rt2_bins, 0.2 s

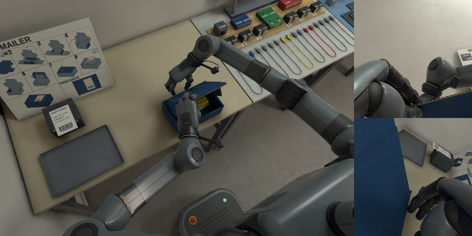R 639 -6 945, -9 3 -100, 13 99 1, 42, tips 16 17 123, 26 76 124, 6 76 125, -13 40 66. L 510 20 1085, 56 -60 -57, -72 -2 -69, 0, tips 17 -38 123, 24 -51 124, 6 -51 124, -14 -43 57. Base. Camera 213 315 1791, 34 -26 -90, -49 -87 7

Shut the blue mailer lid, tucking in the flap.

0 128 128 128 128 128 128 143 128 128 128 128 128 128 128 128 128 128 128 128 123 128 124 129 102 128 255 128 128 128 128 128 128 128 128 128 128 128 128 128 128 128
